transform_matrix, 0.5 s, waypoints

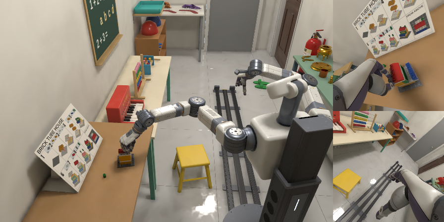R 564 -26 234, 0 0 -100, 100 0 0, 96, tips 15 -12 123, 21 106 124, 4 106 125, -13 107 122, -28 104 102. L 282 724 101, -4 1 -100, 12 -99 -2, 3, tips 16 -35 124, 16 -60 125, 7 -45 63, -10 -43 56, -22 -41 51. Base. Camera -811 693 1076, 82 -14 -56, -18 -98 -2
right matrix: -0.001 1.000 0.000 0.564 1.000 0.001 0.000 -0.026 0.000 0.000 -1.000 0.234; gripper: 0.096; thumb: 0.015 -0.012 0.123; index: 0.021 0.106 0.124; middle: 0.004 0.106 0.125; ring: -0.013 0.107 0.122; little: -0.028 0.104 0.102
left matrix: 0.991 0.124 -0.039 0.282 0.125 -0.992 0.011 0.724 -0.037 -0.016 -0.999 0.101; gripper: 0.003; thumb: 0.016 -0.035 0.124; index: 0.016 -0.060 0.125; middle: 0.007 -0.045 0.063; ring: -0.010 -0.043 0.056; little: -0.022 -0.041 0.051
base: 0.000 0.000 0.000

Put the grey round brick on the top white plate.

right matrix: 0.000 1.000 0.000 0.564 1.000 0.000 0.000 -0.026 0.000 0.000 -1.000 0.234
left matrix: 0.992 0.124 -0.039 0.282 0.125 -0.992 0.011 0.724 -0.037 -0.016 -0.999 0.098; gripper: 0.000; thumb: 0.017 -0.046 0.120; index: 0.017 -0.050 0.121; ring: -0.010 -0.043 0.055; little: -0.021 -0.041 0.051
